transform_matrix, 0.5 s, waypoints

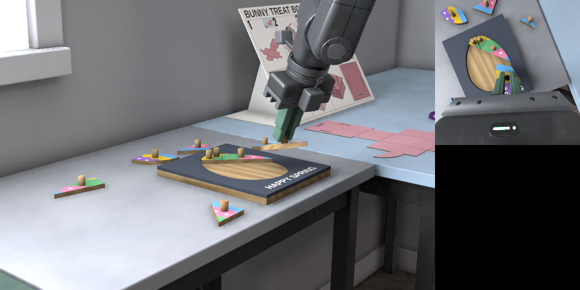R 564 -230 860, 38 -17 -91, -41 -91 0, 10. Camera 24 795 1158, 53 -80 -27, -83 -55 0
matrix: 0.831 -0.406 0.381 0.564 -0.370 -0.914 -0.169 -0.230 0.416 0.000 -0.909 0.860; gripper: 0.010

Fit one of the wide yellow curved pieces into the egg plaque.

matrix: 0.853 0.002 0.522 0.572 -0.001 -1.000 0.005 -0.189 0.522 -0.005 -0.853 0.861; gripper: 0.000
